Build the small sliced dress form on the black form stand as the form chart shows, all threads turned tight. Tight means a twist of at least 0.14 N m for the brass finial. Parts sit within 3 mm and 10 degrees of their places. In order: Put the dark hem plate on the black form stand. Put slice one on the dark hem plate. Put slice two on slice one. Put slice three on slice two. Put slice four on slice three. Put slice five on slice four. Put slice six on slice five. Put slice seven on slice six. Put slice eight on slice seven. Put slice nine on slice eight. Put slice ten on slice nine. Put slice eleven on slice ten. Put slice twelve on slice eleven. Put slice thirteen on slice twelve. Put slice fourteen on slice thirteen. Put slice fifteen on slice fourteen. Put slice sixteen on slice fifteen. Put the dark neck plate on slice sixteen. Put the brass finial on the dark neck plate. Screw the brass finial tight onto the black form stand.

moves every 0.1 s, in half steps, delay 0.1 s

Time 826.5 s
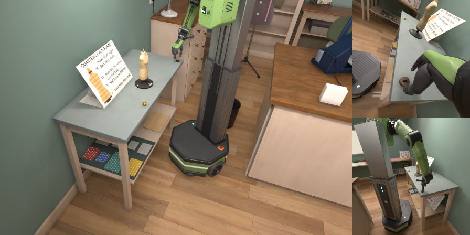C539 R520746749502600495435497424034t515513624i515581625m506544574r490540566e548632754

R503534497511506504500
R501526496507504503500
R501514498
R500506500502500501500
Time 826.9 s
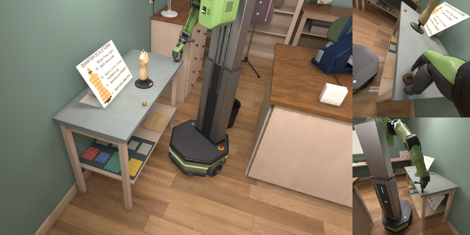C539 R520752749500600500432500426034t515513624i515581625m506544574r490540566e551636752

hold
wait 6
R501502498
hold
R500502500500500500500
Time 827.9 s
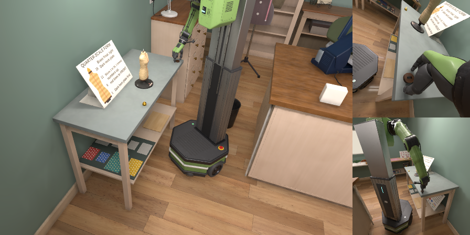C539 R520752749499600501432500426034t515513624i515581625m506544574r490540566e551636751

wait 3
R501500498
hold
R501500498500500500500
R500502500
hold
hold
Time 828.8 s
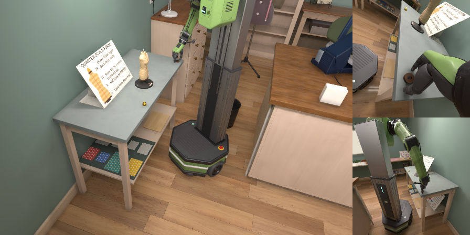C539 R520752748499600501432500426034t515513624i515581625m506544574r490540566e551637751

Ri501500500
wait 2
Rt500509500i500491500
Rt500512500i500488500
hold
Rt500510500i500487500
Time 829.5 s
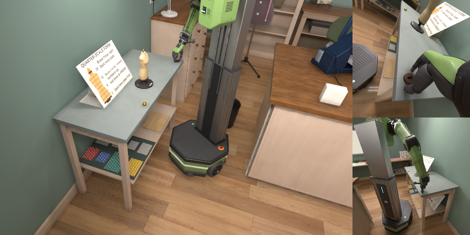C539 R520752748499600500432499426024t515520624i515575626m506544574r490540566e551637751

Rt500509500i501487500
Rt500509500i501486499
Rt500499500i501494499
Rt501502499i502490498m500500499r500500499
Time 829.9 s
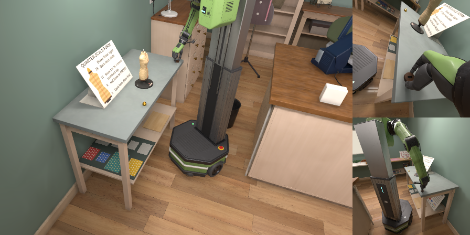C539 R519752748498600500432499426015t515527625i514571627m506544574r490540566e551637751

Rt501507497i502485496m500500497r500500497
Rt501510497i502483496
Ri502485496m500500497r500500497
Rt500510498i502485497m500500497r500500497
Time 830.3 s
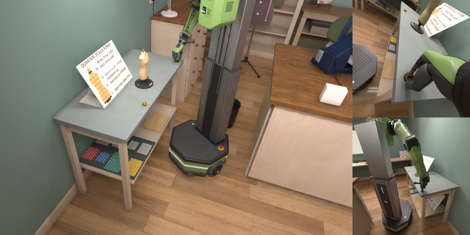C539 R519752748498600500432499426015t515527624i514570626m506544571r490541563e551637751

Rm500500497
Rm500500497r500500497
hold
R498486499499498497500m500500497r500501497
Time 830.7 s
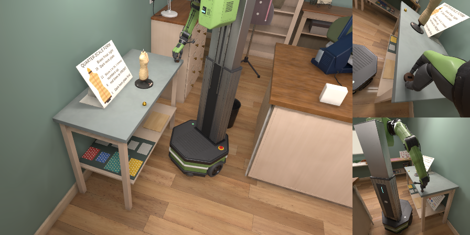C539 R520752748498600500432499426015t515527624i514569626m506544567r490541559e551637751

R495464496492492493500
R474448484488486493500i502487497m500500497r500501498
R445448470484482498500
R421452454481478504500
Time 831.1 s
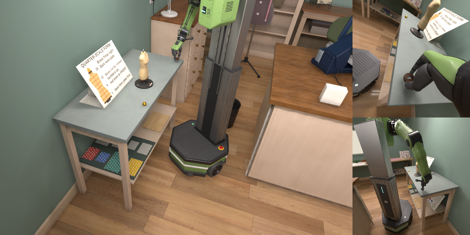C539 R514744745502600492439495421015t515526624i515568626m506544564r490542557e544630756

R414452450483476506500t501512497m500501499r500501499
R417452448483474506500
R420448447483472506500
R423446444483472504500
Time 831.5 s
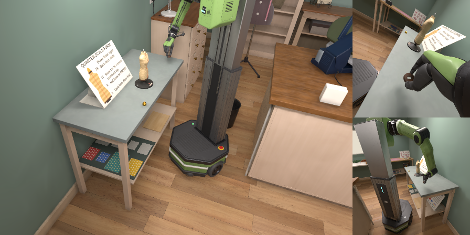C539 R497734734501598480455483413016t515526624i515568626m506545563r490543556e529625757

R427444439484472502500
R430444436484470502500
R433442435486468503500
R438440433487466501500
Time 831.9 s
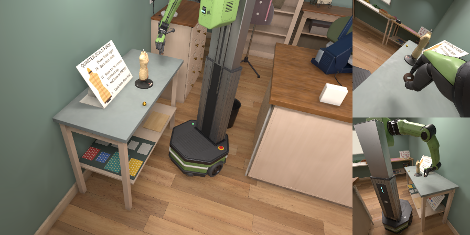C539 R483722721505595470475472407016t515526624i515568626m506545563r490543556e513619756

R441438430487466499500
R445436427489466500500
R449436427491464501500
R454434424494464500500
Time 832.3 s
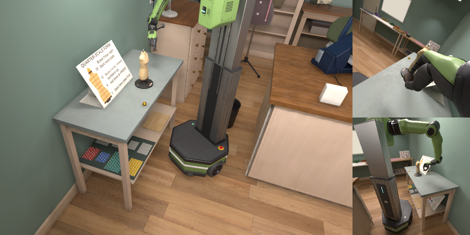C539 R471709706513593466499465406016t515526624i515568626m506545563r490543556e496611750

R456434421496462500500
R458434419497462501500
R464434417502462501500
R469436415506464502500
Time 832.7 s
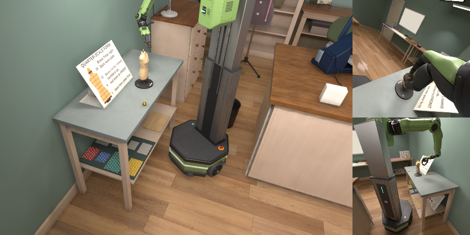C539 R463696689522593470524465410016t515526624i515568626m506545563r490543556e479600738

R471438414507464505500
R476440413509466510500
R481444411512466513500
R490448410513468516500
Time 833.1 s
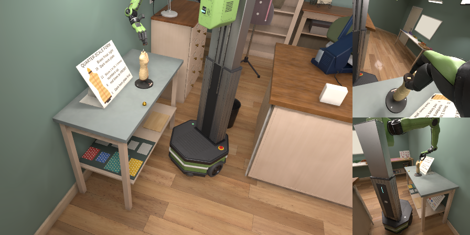C539 R458684672522596482548473417016t515526624i515568626m506545563r490543556e466586721

R498454411514472518500
R504464424514478518500
R509474443511482515500
R511484466506488511500
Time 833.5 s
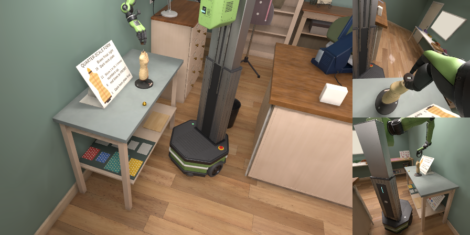C539 R458676656513599496565488425016t515526624i515568626m506545563r490543556e461572704

hold
hold
hold
R499504502
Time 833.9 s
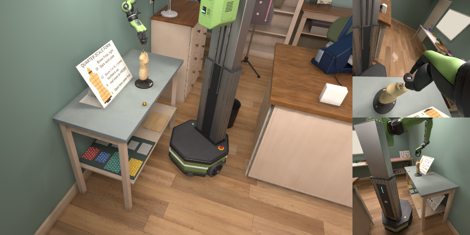C539 R458675655510599496567490426016t515526624i515568626m506545563r490543556e461570702

R501516498e499518502
R501530498e500532500
R501534498e500536500
R498522499e500522500
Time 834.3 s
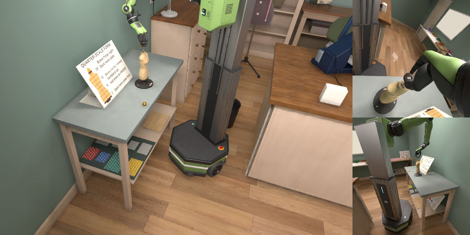C539 R459680655510599496567491426016t515526624i515568626m506545563r490543556e461575702

hold
hold
hold
hold
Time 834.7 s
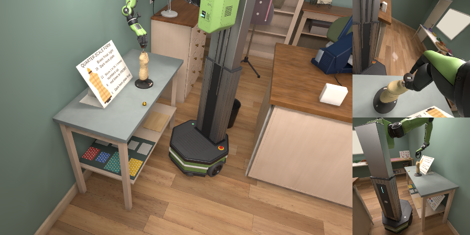C539 R458681654510599496567491426016t515526624i515568626m506545563r490543556e461577702

hold
R499502502500498500500
R499506504499494502500
R499508504499490504500
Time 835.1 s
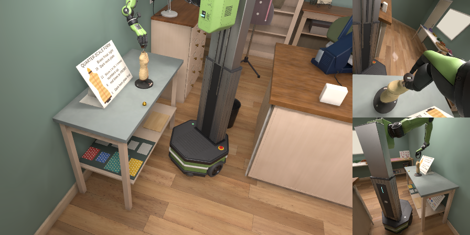C539 R458682655510599496568491427016t515526624i515568626m506545563r490543556e460577702

R499510502500492504500
R499512502
R502512501500500504500
R502510501500500504500
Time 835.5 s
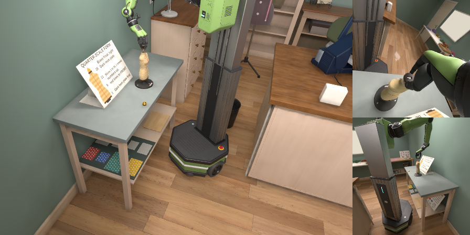C539 R458684655507600497571493430016t515526624i515568626m506545563r490543556e460577700

R503508499
R501508498501500503500
R501508498500500504500
R501508498500500504500
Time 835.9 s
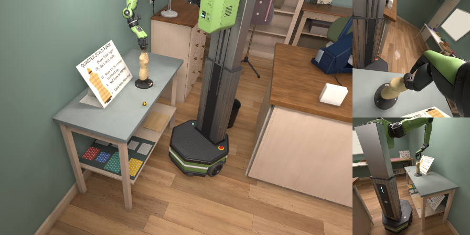C539 R458686655505600497571495430015t515526624i515568626m506545563r490543556e460578700

R502508501500500504500
R502510501501500503500
R500510500503500503500
R501510498502500505500
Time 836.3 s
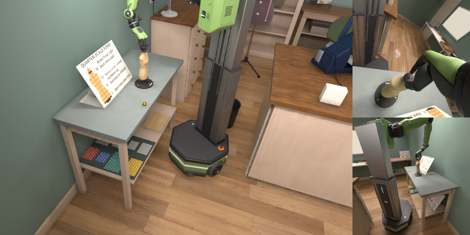C539 R458688655502600498571497430015t515526624i515568626m506545563r490543556e459578699

R501510498
R502510501500500504500
R502510501
R499506502501500503500
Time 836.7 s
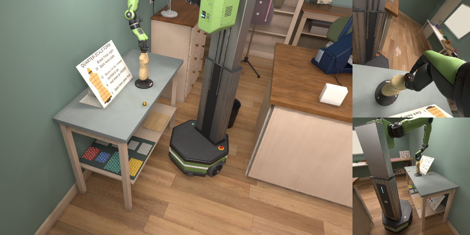C539 R459689655499600499571500430015t515526624i514568626m506545563r490543556e459578699

hold
hold
hold
Rt500506499i501493499
Rt500501500i500499500
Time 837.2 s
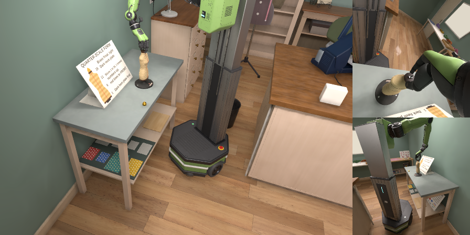C539 R458690655499600499571501430015t515527624i514569626m506545563r490543556e459579698

R500500500t500499500i500501500
R500496500t500497500i500502500
R500486500498500495500t500496500i500503500
R498472499496500488500t500493500i500507499m500499502r500499502
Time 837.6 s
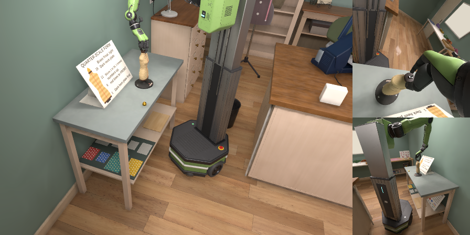C539 R458689655499600499571500430019t514524624i514572626m506545563r490543556e459578699

R498458499495498481500t501492500i501508499m500499506r500499505
R493446502495498479500i501505499r500498507
R474442501498504484500i501501500m500500506r500498506
R456446502500512494500m500500505r500499505
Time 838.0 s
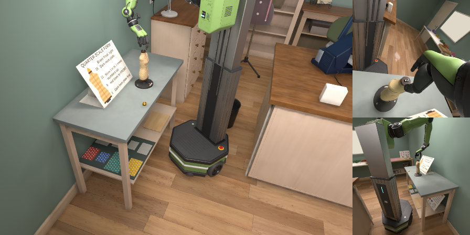C539 R457680655512599496571489430030t515516624i515579625m506544569r490541562e461576701

R454460502503514499500i500499500m500500504
R463474503502514501500m500500503r500500502
R480488501
hold
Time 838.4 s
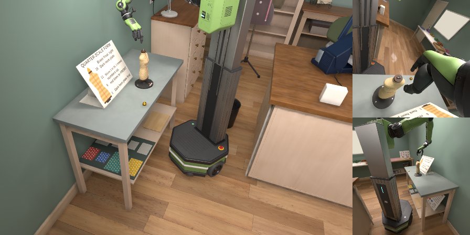C539 R449673656512599496564489424030t515516624i515578625m506543574r490540566e462574703

hold
B500500501
R500500500 B500500508
B500500521
R501500498502500501500 B500500537
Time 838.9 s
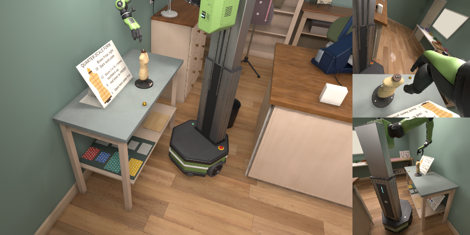C539 R449672654512599496564489424030t515516624i515578625m506543574r490540566e461574701

B500500551
B500500562
B500500570
B500500575
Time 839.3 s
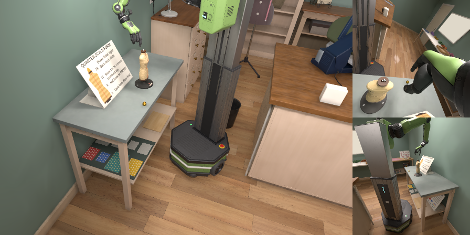C539 R450673634513599498575489435030t515516624i515578625m506543574r490540566e455574680

R500498500499500502500 B500500576
B500500575
R503500499 B500500570
R502500501 B500500562
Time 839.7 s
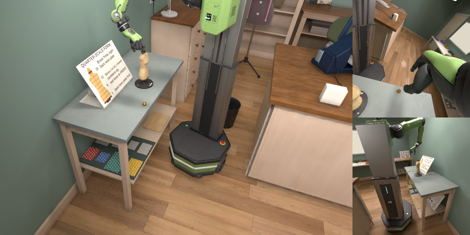C539 R458672607512599501588489453030t515516624i515578625m506543574r490540566e452574653

B500500550
B500500537
B500500521
R499500504
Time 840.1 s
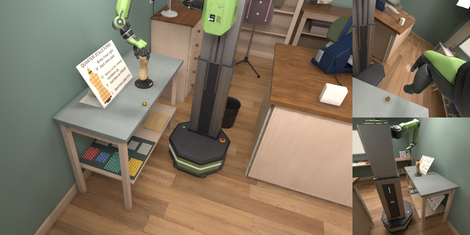C539 R465673591512599503593489465030t515516624i515578625m506543574r490540566e453574639

hold
hold
hold
hold
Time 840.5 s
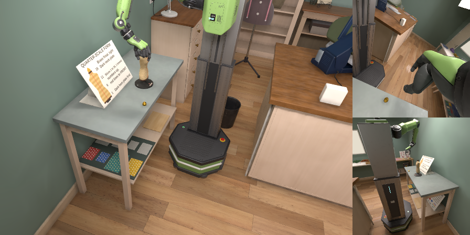C539 R465673591512599502593490465030t515516624i515578625m506543574r490540566e453574639

hold
R500504500
R500510500e500510500
R500520500e500522500
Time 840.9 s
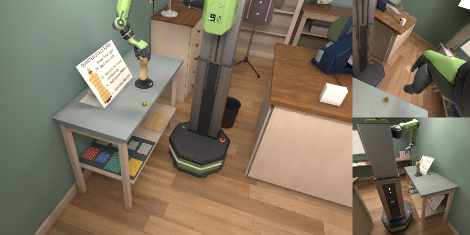C539 R465673591512599502593490465030t515516624i515578625m506543574r490540566e453575639

R501530498e500530500
R501536498e500538500
R500544500e500544500
R500552500e499548497
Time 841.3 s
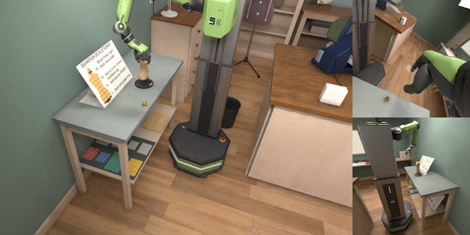C539 R465680591512599502593490465030t515516624i515578625m506543574r490540566e453582639

R500558500e499550497
R501554498e499548497
R501552498e500548500
R501548498e500546500
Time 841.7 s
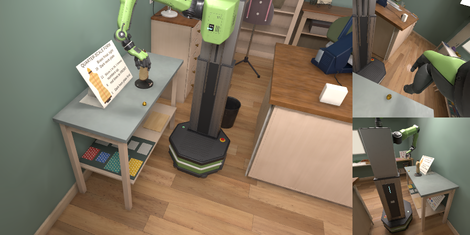C539 R465691592511599502593490465030t515516624i515578625m506543574r490540566e453593638

R501550498e500548500
R501548498e500546500
R501548498e500546500
R501548498e500546500
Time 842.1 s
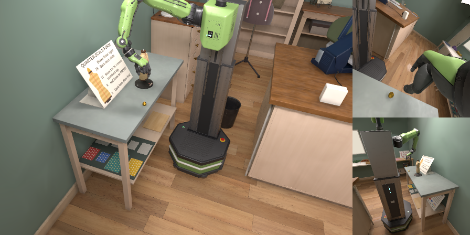C539 R465701592511599502593490465030t515516624i515578625m506543574r490540566e453603639

R501548498e500546500
R501548498e500546500
R501548498e500546500
R499548497e500546500
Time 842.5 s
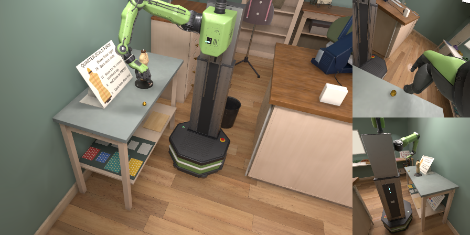C539 R465711592511599502593490465030t515516624i515578625m506543574r490540566e453613639

R499546497e500546500
R501548498e500546500
R501550498e501546498
R501550498e501546498
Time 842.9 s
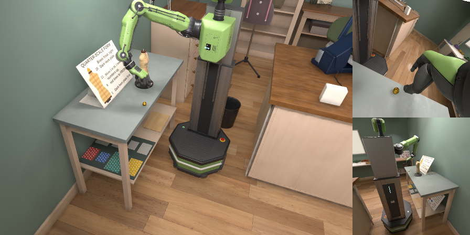C539 R465721592511599502593490465030t515516624i515578625m506543574r490540566e453623639

R499548497e500546500
R501546498e500546500
R501548498e500546500
R501548498e500546500
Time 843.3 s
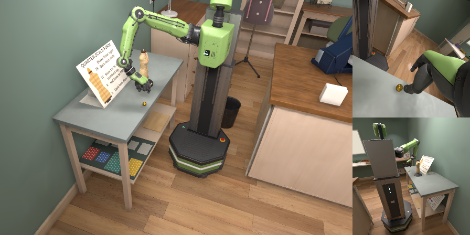C539 R465731592511599502593490465030t515516624i515578625m506543574r490540566e453633639

R501544498e500544500
R501536498e502542501
R499526497e502532501
R500518500e500520500
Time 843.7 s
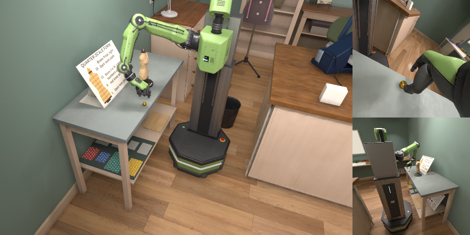C539 R465739591512599502593490465030t515516624i515578625m506543574r490540566e453641639

R500508500e500508500
hold
hold
hold
